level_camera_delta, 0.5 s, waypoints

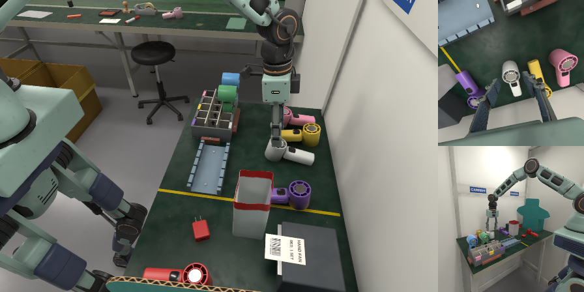R 157 463 520, 15 99 -6, 26 2 97, 62. Base. Camera 1362, -1 71 71, 100 1 0

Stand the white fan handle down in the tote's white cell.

R504539498500499500500 B500500500
